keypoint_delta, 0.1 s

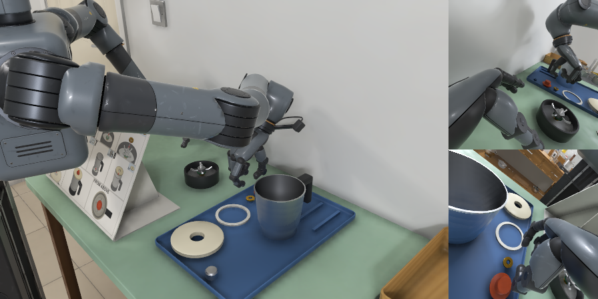R 40 557 906, 0 100 0, -84 0 -55, 20, tips 17 21 107, 26 72 109, 6 44 75, -13 40 67. L -84 551 1133, 2 55 -83, -100 9 4, 96, tips 17 13 122, 29 -106 123, 6 -107 125, -13 -40 67. Base. Camera 618, -2 45 89, 100 4 0

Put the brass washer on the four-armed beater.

R503505495495500512504500489t500499500i500499500m500500500r500500500 L500500500t500500500i500500500m500500500r500500500 B500500500
